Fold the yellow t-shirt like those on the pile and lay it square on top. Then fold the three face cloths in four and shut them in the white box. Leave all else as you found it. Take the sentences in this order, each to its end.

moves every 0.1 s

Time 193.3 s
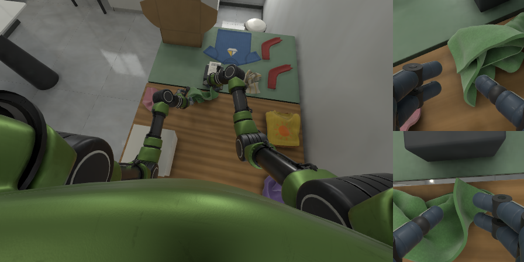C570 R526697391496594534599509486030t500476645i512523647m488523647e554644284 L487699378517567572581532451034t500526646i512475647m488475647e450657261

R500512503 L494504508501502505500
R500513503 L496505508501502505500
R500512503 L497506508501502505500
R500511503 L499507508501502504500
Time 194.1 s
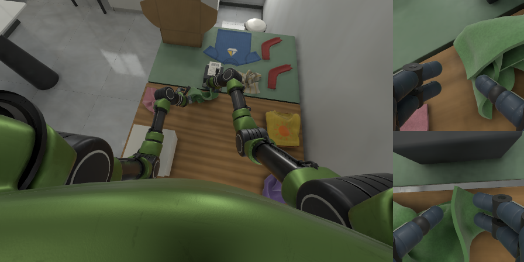C570 R526706394496594534599509486030t500476645i512523647m488523647e553641288 L485706384514567573577539449034t500526646i512475647m488475647e451656267

R500510503 L502512505
R500508502 L502510503
R499505501 L501507502
R500503500 L501504501
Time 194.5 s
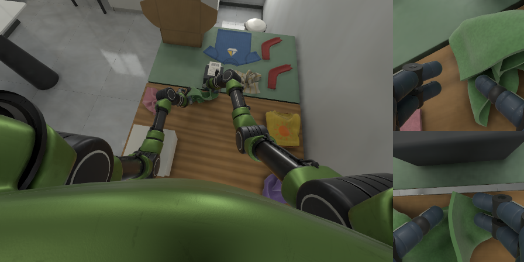C570 R526710396496594534599509486030t500476645i512523647m488523647e553640290 L486710386514567573577539449034t500526646i512475647m488475647e452656269

R500501500
hold
hold
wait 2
L501500501
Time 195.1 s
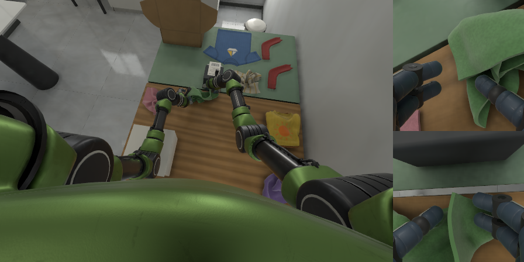C570 R526710396496594534599509486030t500476645i512523647m488523647e553640290 L486710386514567573577539449034t500526646i512475647m488475647e452656269

L501501502
L501501504
L501501506
L501501507
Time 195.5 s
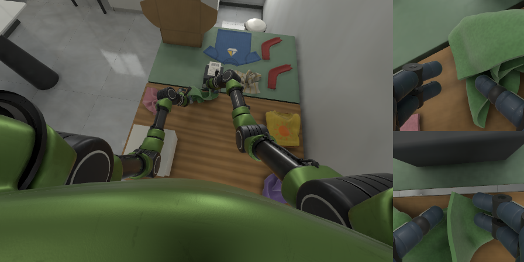C570 R526710396496594534599509486030t500476645i512523647m488523647e553640290 L486711388514567573577539449034t500526645i512475647m488475647e452655271

L501501508
L501500509
L501499508
L501499507
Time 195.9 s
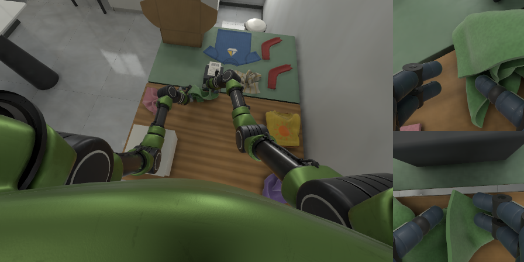C570 R526710396496594534599509486030t500476645i512523647m488523647e553640290 L487711391514567573577539449034t500526645i512475647m488475647e452655274

hold
L500499503
L500499501t500501500
hold
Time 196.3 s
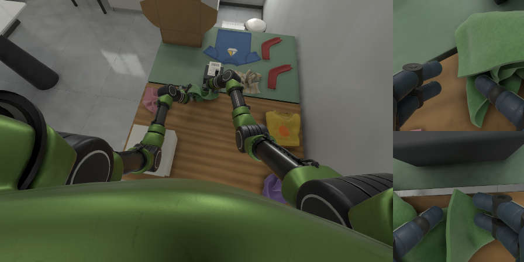C570 R526710396496594534599509486030t500476645i512523647m488523647e553640290 L487711393514567573577539449034t500526645i512475647m488475647e453654276

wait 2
Rt500505500i500495500m500495500
hold
Ri500495500m500495500
Rt500505500i500495500m500495500
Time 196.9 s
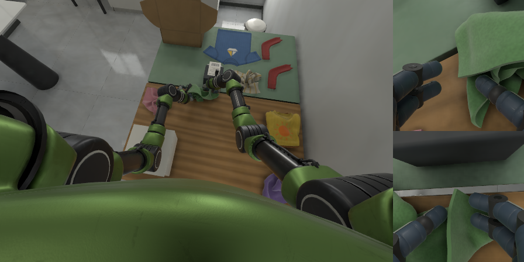C570 R526710396496594534599509486022t500480645i512519647m488519647e553640290 L487711393514567573577539449034t500526645i512475647m488475647e453654276

Rt500505500i500495500m500495500
Ri500495500m500495500
Rt500505500i500495500m500495500
Rt500505500i500495500m500495500
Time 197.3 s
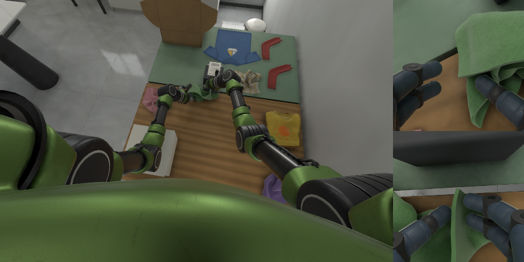C570 R526710396496594534599509486011t500485645i512513647m488513647e553640290 L487711393514567573577539449034t500526645i512475647m488475647e453654276

Rt500505500i500495500m500495500
Rt500505500i500495500m500495500
Rt500505500i500495500m500495500
Rt500505500i500495500m500494500
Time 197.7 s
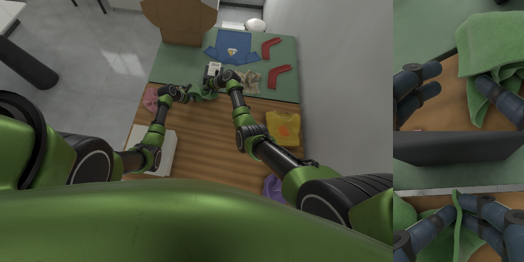C570 R526710396496594534599509486001t500491646i512508647m488509647e553640290 L487711393514567573577539449034t500526645i512475647m488475647e453654276

Rt500505500i500494500m500494500 Lt500500501
Rt500502499i500493499m500493499
Rt500505498i500496498m500495498
Rt500518491i500486493m500485493
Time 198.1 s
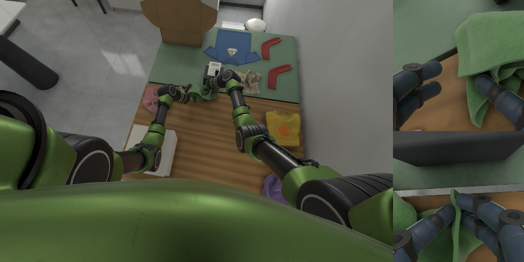C570 R526710396496594534599509486000t500490647i512506648m488507648e553640290 L487711393514567573577539449034t500526646i512475647m488475647e453654276

Rt500529483i500478488m500477487 Lt500500499
Rt500534477i500473484m500472483
Rt500532478
Ri500476486
Rt500531480m500474485
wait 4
Lt500501501
hold
hold
hold
R500497498 L500498498
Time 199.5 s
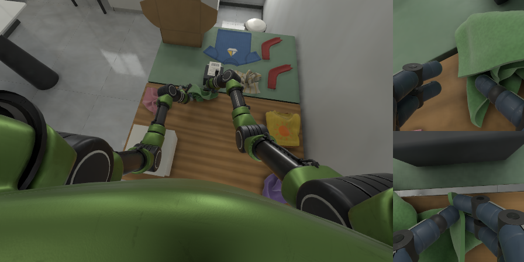C570 R526710396496594534599509486000t500494645i512503646m488505647e553640290 L487711393514567573577539449034t500526646i512475647m488475647e453654276

R500494497501500500500 L499496496
R501489496502500500500 L498492493
R501483494503500500500 L496488489
R502477492504500501500 L495484485
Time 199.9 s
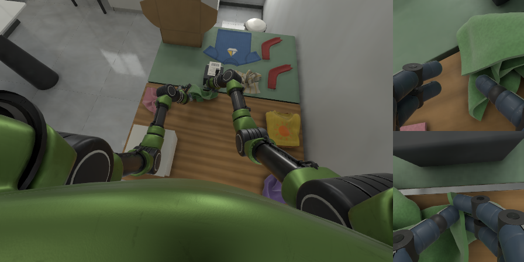C570 R526706395496593536599509486000t500494645i512503646m488505647e553642287 L486708390514567573577539449034t500526646i512475647m488475647e452655273

R502471490505500501500 L493481482500500499500
R502468490506500501500 L492478481500500498500
R502467490506500500500 L491478481500499496500
R503467490507500500500 L491478481500499495500
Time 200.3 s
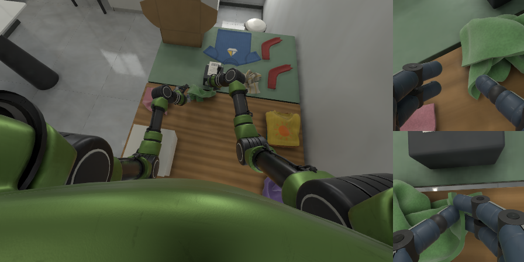C570 R527695392495590543599511487000t500494645i512503646m488505647e554646280 L483701384516567573578536449034t500527646i512475647m488475647e451656267

R503468490507500500500 L491478481500499494500
R503468490507500501500 L491478480500499494500
R503468489507500501500t500530480 L492478480500499495500
R503468488507500500500 L493478479500499495500
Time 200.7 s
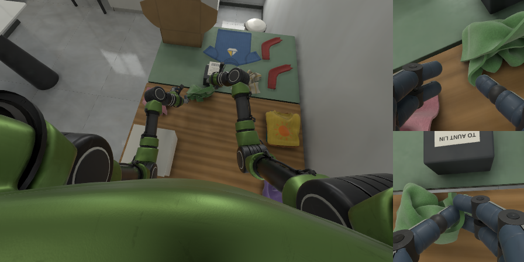C570 R528684389495586550598513488000t500494645i512503646m488505647e555649274 L480693377520566573581531450034t500527646i512475647m488475647e449657260

R504468488508500500500 L493478480500499495500
R504468489508500500500 L494478479500498494500
R504468489508500500500 L495479479500498493500
R504467490508501500500 L496479478499498493500
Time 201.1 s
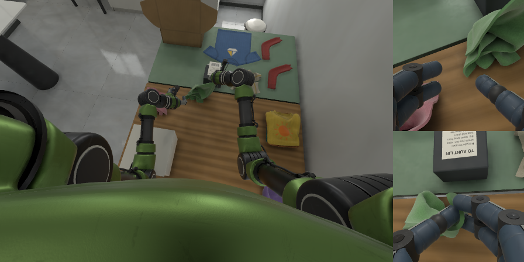C570 R529673385495581558598514489000t500494645i512503646m488505647e555652268 L478686370523564573584524452034t500527646i512475647m488475647e449657253

R504468489508501500500 L497480478499499493500
R504468490508500500500 L497480477499499493500
R503468491508500500500 L498481477499499492500
R503467493508500501500 L498481476499498492500
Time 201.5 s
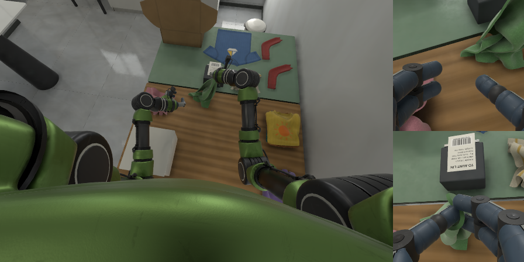C570 R530661382495575566598515490000t500494645i512503646m488505647e556653264 L477679362528563572587516453034t500527646i512475647m488475647e449657246

R503467494508500501500 L498481477499498493500
R502467495508500500500 L499483479499498494500
R502467495508500500500 L500486483499499495500
R501467496507500500500 L500491488499499496500
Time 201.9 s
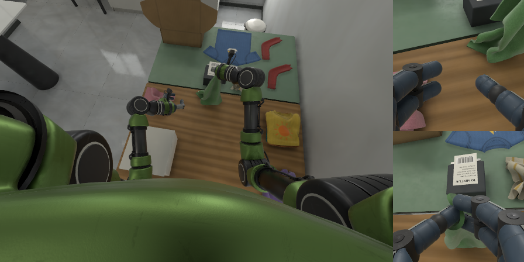C570 R531649381495568573598516492000t500494645i512503646m488505647e556654262 L477673356531562572589509454034t500527646i512475647m488475647e450656240

R502467496507500500500 L500494492
R502467497508501500500 L500497495
R502467497508501500500 L500498497500500499500
R501467497508500500500
